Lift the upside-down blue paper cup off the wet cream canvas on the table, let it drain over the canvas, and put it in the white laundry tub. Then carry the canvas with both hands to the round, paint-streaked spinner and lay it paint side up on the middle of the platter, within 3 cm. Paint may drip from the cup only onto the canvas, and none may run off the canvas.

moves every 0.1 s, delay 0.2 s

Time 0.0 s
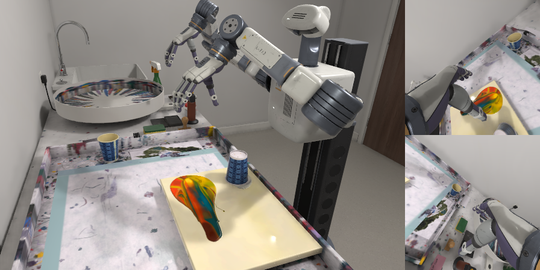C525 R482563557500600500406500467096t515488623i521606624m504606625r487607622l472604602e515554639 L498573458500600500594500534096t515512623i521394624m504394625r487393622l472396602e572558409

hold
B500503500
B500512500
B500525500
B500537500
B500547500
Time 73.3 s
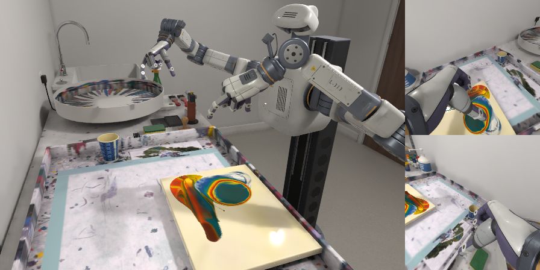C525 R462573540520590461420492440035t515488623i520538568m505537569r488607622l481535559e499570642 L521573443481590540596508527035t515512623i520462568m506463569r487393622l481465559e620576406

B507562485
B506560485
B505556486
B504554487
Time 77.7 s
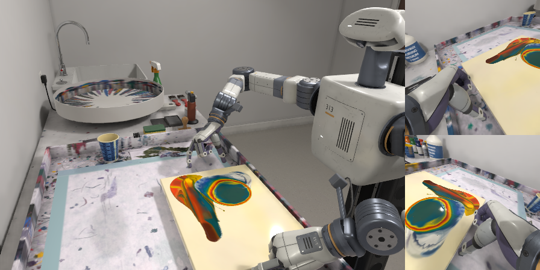C525 R508630472515590459414492450034t515488623i520538568m505537569r488607622l481535559e547586584 L544630372486590542598508515035t515512623i520462568m506463569r487393622l481465559e653585327

R500501501
R501503502 L501500500
R501505502 L501501501
R501505502 L502502501499499500500
R500506501499500500500 L501502501
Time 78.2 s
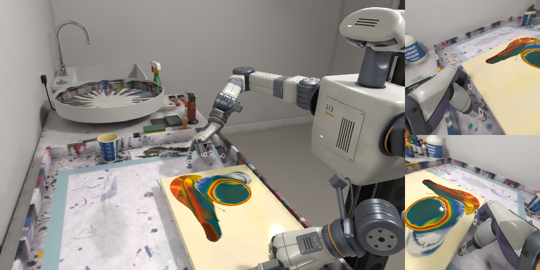C525 R508631473515590459414491450034t515488623i520538568m505537569r488607622l481535559e548586584 L544630372486590542598508515035t515512623i520462568m506463569r487393622l481465559e653585328

R500506500 L501502501
R500506500500500501500
R500506500500500501500 L500502501
R501506500 L500502500
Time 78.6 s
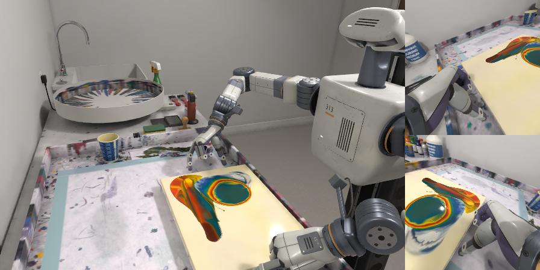C525 R508633473514590458414491450034t515488623i520538568m505537569r488607622l481535559e548587585 L544630372486590541598508516035t515512623i520462568m506463569r487393622l481465559e653585328

R500506500 L500503500
R500506500500500501500
R500506500 L500502500
R500506500 L500502500
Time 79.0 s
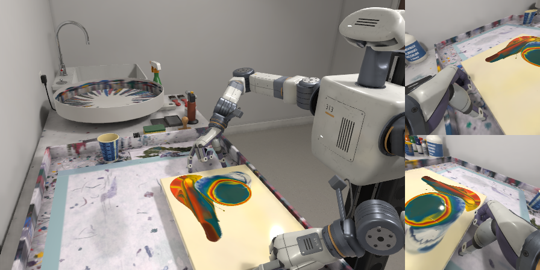C525 R508635473514590458414490450034t515488623i520538568m505537569r488607622l481535559e548588585 L544631372486590541598508516035t515512623i520462568m506463569r487393622l481465559e653585328

R500506500 L500503500
R500506500499500501500 L500503500
R500506500
R500506500 L500502500
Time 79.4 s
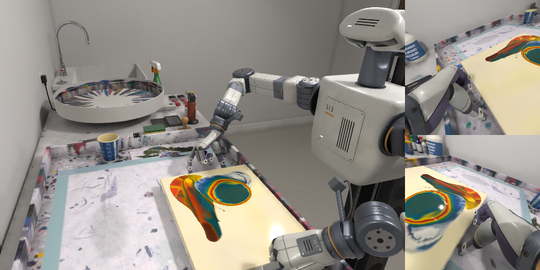C525 R508638473513590458414489450034t515488623i520538568m505537569r488607622l481535559e548588585 L544632372486590541598508516035t515512623i520462568m506463569r487393622l481465559e653585328

R500506500500500501500 L500502500
R501506500 L500503500
R501506500
R500506501 L500502500
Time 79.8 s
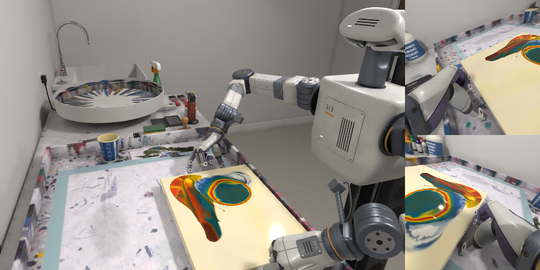C525 R509640473512590458414488450034t515488623i520538568m505537569r488607622l481535559e548589585 L544633372486590541598508516035t515512623i520462568m506463569r487393622l481465559e653585328

R500507501500500501500 L500502500
R500500500500500500500 L500500500
hold
hold
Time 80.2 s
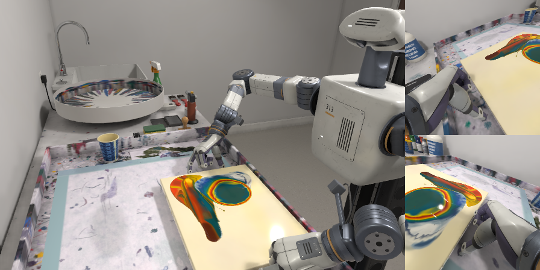C525 R509641473512590458414488450034t517488623i520538568m505537569r488607622l481535559e548590585 L544634372486590541598508516035t515512623i520462568m506463569r487393622l481465559e653585328

hold
hold
hold
R499495500 L498503502
R499490498501500499500 L497506504501500501500
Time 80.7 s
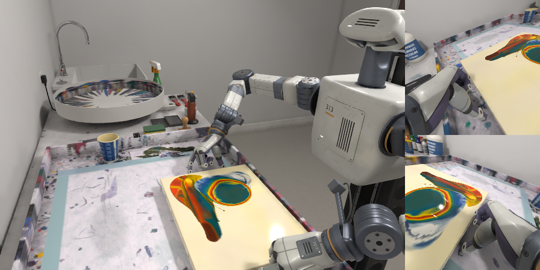C525 R509641473512590457414488450035t516488623i520538568m505537569r488607622l481535559e548590585 L544633372486590541598508516035t515512623i520462568m506463569r487393622l481465559e653585328

R499487495501500498500 L496507508
R500488492501500498500 L496505509
R502492491 L496502509
R503497491 L497501507
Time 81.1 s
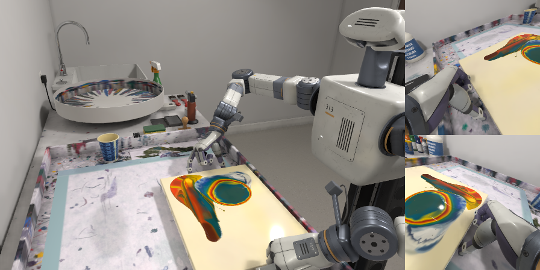C525 R509637471514590458414490450034t515488623i520538568m505537569r488607622l481535559e547589583 L543636375485590542598509516035t515512623i520462568m506463569r487393622l481465559e651587327

R502499493 L498500505
hold
hold
hold
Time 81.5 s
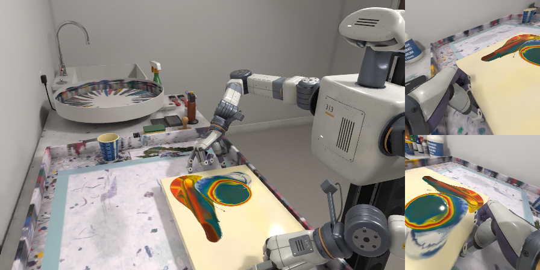C525 R509636469514590459414490450035t511487622i520538568m505537569r486607622l481535559e545589582 L542636377485590541598509516036t511513622i520462568m506463569r487393622l481465559e649587327

R502500497 L499499503
R503500495 L499499505
R503500492 L498499508
R504500491 L497500509
R504500491 L497500509
R504499492499499499500 L498499509
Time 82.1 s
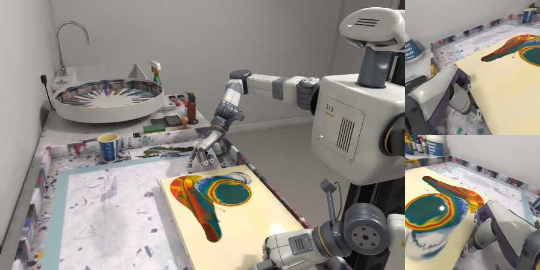C525 R509636468513590459413491451036t508486622i520538568m505537569r484607622l481535559e544589581 L542636377485590541598509517036t508514622i520462568m506463569r484394622l481465559e648588327

R505499491 L499500510
R505499491 L498500511
R506500490 L498500511
L498500511
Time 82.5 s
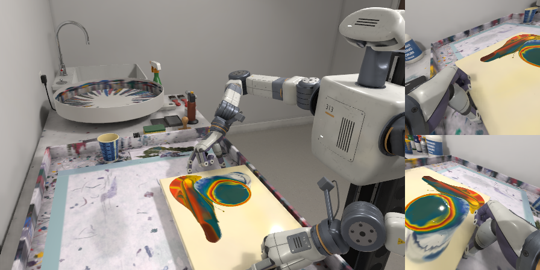C525 R509636467513591460413491452036t505486621i520538568m505537569r481607622l481535559e543589580 L541636378484590540598509518037t505514621i520462568m506463569r481393621l481465559e647588327

R506500491 L498499511
L498499511502502500500
hold
hold
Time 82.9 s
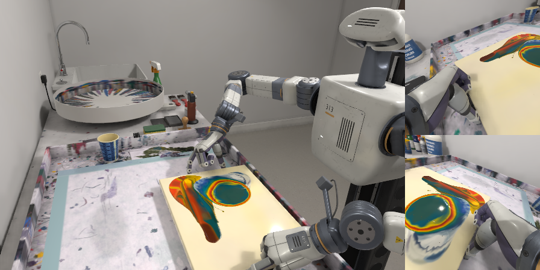C525 R509636467513591460413491452037t503486621i520538568m505537569r480607621l481535559e543590580 L541636378484590540598509518037t502515620i520462568m506463569r479393621l481465559e647588327

R506497492 L499497510
R506495492 L499495510
R505492492 L499492510
R505490492 L499491509
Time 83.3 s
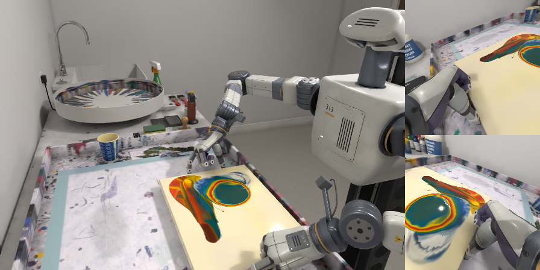C525 R509636467513591460413491452037t502486620i520538568m505537569r479607621l481535559e543589580 L541635379485590540598509518037t502515620i520462568m506463569r479393621l481465559e647588327

L499493509
R506496492
hold
hold
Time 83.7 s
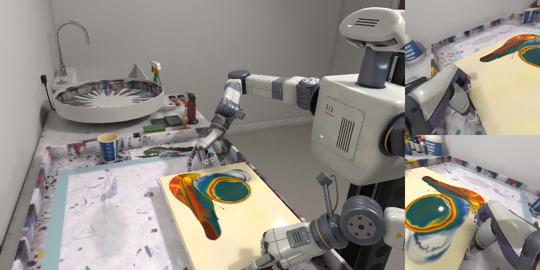C525 R509633467513591460413492452037t502485620i520538568m505537569r479607622l481535559e542589580 L541633378485590540598508518037t502515620i520462568m506463569r479393621l481465559e647588327

R506497492 L499496510
R506492492e497495497 L499491510e496495500
R506485492e497487497 L499485509e496488500
R506478492e497480497 L499479509e496481500
R506474493e497477497 L499474509e495477500
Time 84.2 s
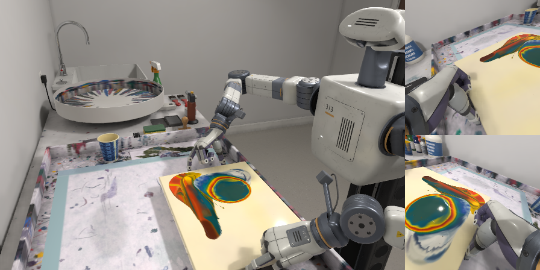C525 R509631467513591460413492452037t502485620i520538568m505537569r479607622l481535559e542586580 L541631379485590540598508518037t502515620i520462568m506463569r479393621l481465559e647585327

R506468493e497475498 L498468509e496475500
R506470493e497476497 L499469510e496477500
R505473492e497477497 L499473509e496479500
R505474492e497477497 L499474509e496478500
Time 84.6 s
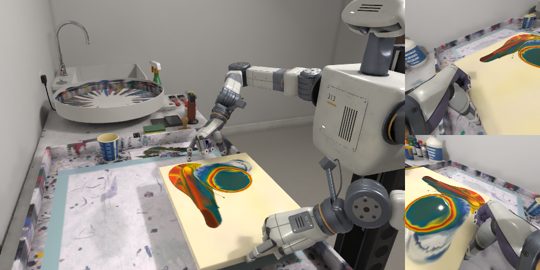C525 R509621467513591460413492452037t502485620i520538568m505537569r479607622l481535559e543576580 L541621379485590540598508518037t502515620i520462568m506463569r479394621l481465559e647575327

R505475492e497477497 L499475509e496477500
R506474492e497476497 L499474509e496476500
R506474493e497476497 L499474510e496477500
R506473493e497476497 L499473509e496477500
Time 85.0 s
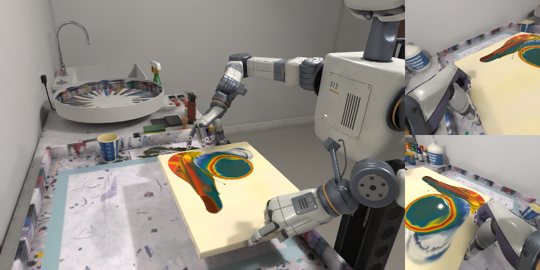C525 R509611467514591460413492452037t502485620i520538568m505537569r479607622l481535559e542567580 L541611379485590540598508518037t502515620i520462568m506463569r479393621l481465559e647566327

R505475492e497478497 L499475509e496479500
R506476492e497478497 L499476509e496479500
R505478492e497478497 L499479509e496478500
R506482493e497480497 L499482510e496480500
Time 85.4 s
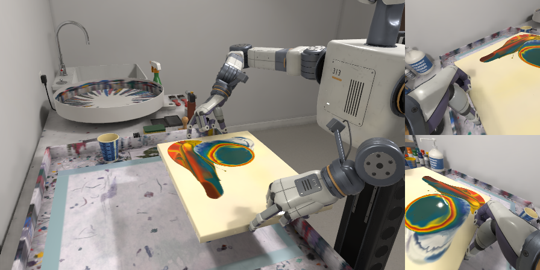C525 R509601467514591460413492452037t502485620i520538568m505537569r479607622l481535559e542557580 L541601378485590540598508518037t502515620i520462568m506463569r479393621l481465559e647556327

R506490493 L499490510e495490500
Le497497499
hold
hold
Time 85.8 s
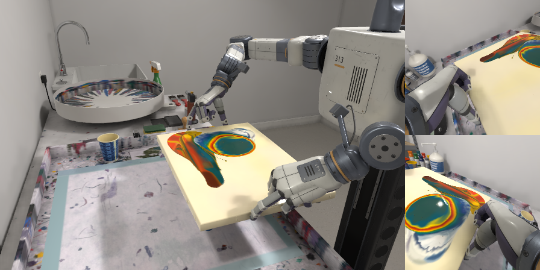C525 R509596467513591460413492452037t502485620i520538568m505537569r479607622l481535559e542551580 L541596379485590540598508518037t502515620i520462568m506463569r479393621l481465559e647551327

hold
R505498492 L498497509
R501498490 L494497508
R495498488 L488498506
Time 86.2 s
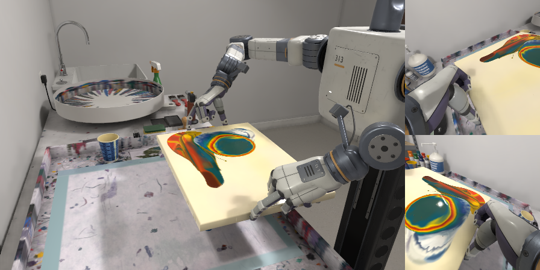C525 R509596467513591460413492452037t502485620i520538568m505537569r479607622l481535559e542551580 L541596379485590540598508518037t502515620i520462568m506463569r479393621l481465559e647551327

R488498486 L481499504
R482498484 L475498503
R475498481 L468498501
R470497479 L462498499
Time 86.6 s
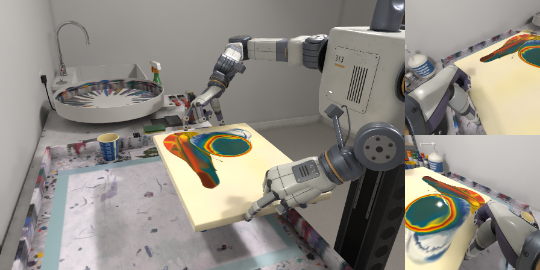C525 R505596465514591460413492452037t502485620i520538568m505537569r479607622l481535559e540552577 L536596377485590540598508518037t502515620i520462568m506463569r479393621l481465559e642552326

R465497477 L457498498
R463497476 L455497497
R463497475497498501500 L454497498
R464497475e480500470 L455498498501502502500
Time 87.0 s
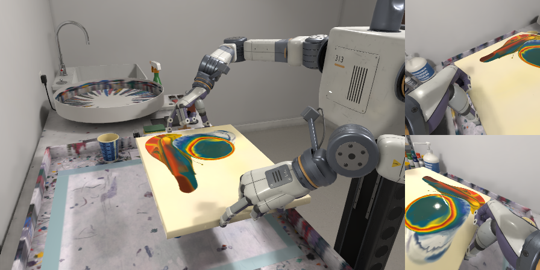C525 R490596460514591460413492452037t502485620i520538568m505537569r478607622l481535559e533552569 L522596372486590540598508518037t502515620i520462568m506463569r478394621l481465559e628556327

R463497475e481498470 L454497499
R463497475 L454497499e458505511
R463497474 L454497500e458504513
R466497474 L456497500e461503514
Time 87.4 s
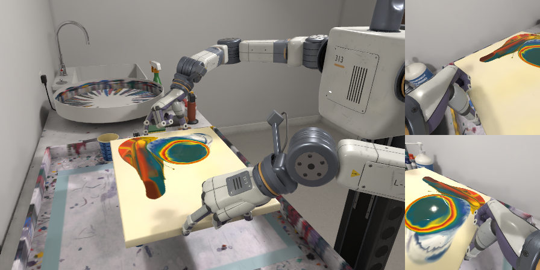C525 R471596454513591460413491452037t501485620i520538568m505537569r478607622l481535559e526552558 L503596366485591540598508518037t501515620i520462568m506463569r478393621l481465559e614559330

R470497475 L460497502e464504515
R476497477 L466497504e469502514
R483497479 L473497507
R490497481 L479497509
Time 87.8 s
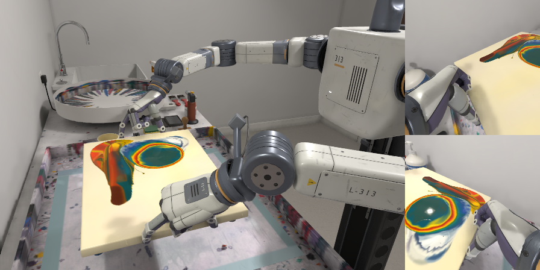C525 R456596449513591460413491452037t501485620i520538568m505537569r478607621l481535559e521553547 L488596361485591540598508518038t501515620i520462568m506463569r478393621l481465559e601560335

R497497484 L487497511
L493496513
hold
hold
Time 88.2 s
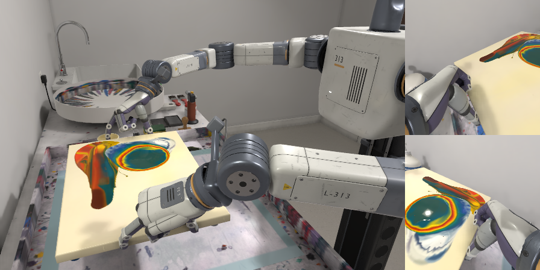C525 R451596447513591460413491452037t501485620i520538568m505537569r478607621l481535559e520553542 L483596360485591540598508518038t500515620i520462568m506463569r478393621l481465559e596560337

L497497514502503502500
hold
hold
hold
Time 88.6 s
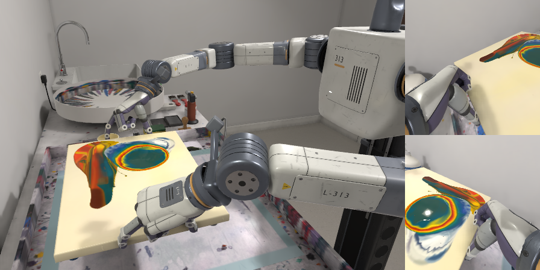C525 R451596447513591460413491452037t501485620i520538568m505537569r478607621l481535559e520553542 L483596360485591540598509518038t500515620i520462568m506463569r478393621l481465559e596560337

B500499500
B500496500
B500490500
B501485500
B501480500
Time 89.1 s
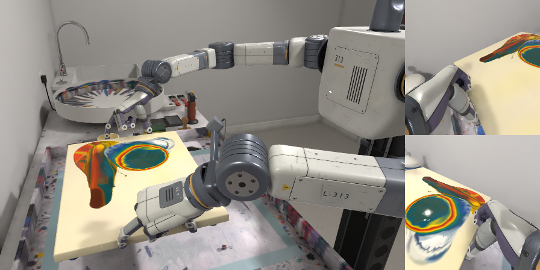C525 R451596448513591460413491452037t501485620i520538568m505537569r478607621l481535559e519553544 L483596361484590540598509518038t500515620i520462568m506463569r478393621l481465559e596560339

B500475500
B500471501
B501466501
B501461501
